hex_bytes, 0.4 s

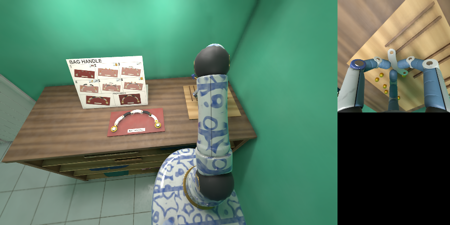R 203 657 573, -12 99 2, 91 10 40, 16, tips 0 -16 132, 15 9 132, -13 7 132. Base. Head -6 56. Camera 712, 0 83 56, 100 0 0

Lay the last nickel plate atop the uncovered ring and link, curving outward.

80A5407CA8287A02B4FD5800800800800800800800800800800800800800800
